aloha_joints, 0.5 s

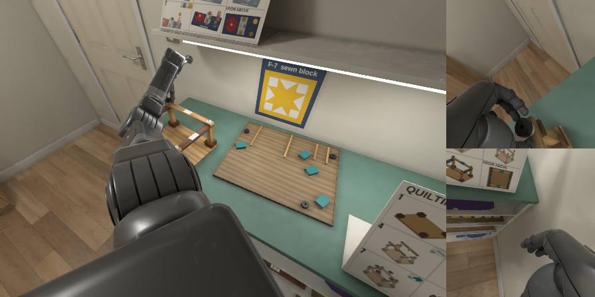R joints 119 101 -112 137 -105 82 -133, 277 -375 204, -25 4 -97, 95 -16 -26, 96, tips 15 -12 123, 21 106 124, 4 106 125, -13 107 122, -28 104 102. L joints -6 67 46 58 15 -91 63, 155 864 171, 1 0 -100, 46 -89 0, 32, tips 15 -23 125, 24 -70 126, 6 -70 126, -9 -40 65, -21 -40 58. Torso joints 365. Base. Head 62 46. Camera 28 73 619, 32 61 -72, 88 -47 0
[-0.113, 1.173, 0.809, 1.012, 0.253, -1.585, 1.100, 0.34, 0.015, -0.023, 0.125, 0.024, -0.070, 0.126, 0.006, -0.070, 0.126, -0.009, -0.040, 0.065, -0.021, -0.040, 0.058, 2.069, 1.765, -1.960, 2.395, -1.841, 1.438, -2.324, 1.00, 0.015, -0.012, 0.123, 0.021, 0.106, 0.124, 0.004, 0.106, 0.125, -0.013, 0.107, 0.122, -0.028, 0.104, 0.102, 0.365, 0.000, 0.000, 0.000, 1.082, 0.800]

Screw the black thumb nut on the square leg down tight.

[0.033, 1.232, 0.618, 0.891, 0.244, -1.653, 1.285, 0.34, 0.015, -0.022, 0.125, 0.024, -0.070, 0.126, 0.006, -0.070, 0.126, -0.010, -0.040, 0.066, -0.021, -0.039, 0.060, 2.070, 1.767, -1.959, 2.396, -1.841, 1.439, -2.325, 1.00, 0.015, -0.012, 0.123, 0.021, 0.106, 0.124, 0.004, 0.106, 0.125, -0.013, 0.107, 0.122, -0.028, 0.104, 0.102, 0.365, 0.000, 0.000, 0.000, 1.082, 0.800]
